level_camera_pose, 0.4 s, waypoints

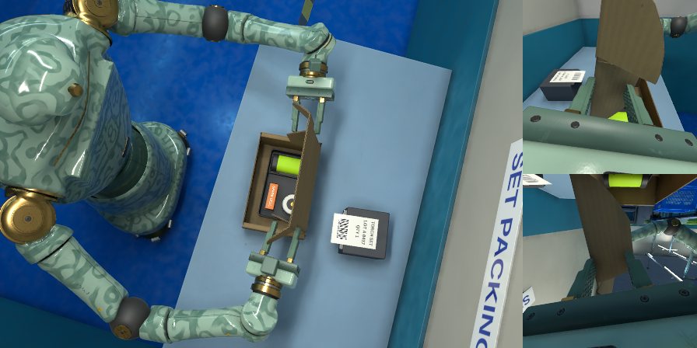R 45 1049 67, 31 16 94, -93 27 26, 46. L 97 1049 310, -12 17 -98, -95 25 17, 45. Base. Camera 1241, -1 98 19, 100 1 0
R511762267531516594407527526046 L524762328488517402405525517045 B500500500

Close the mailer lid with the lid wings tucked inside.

R512762267533516593408526528040 L525762327489517402404525515042
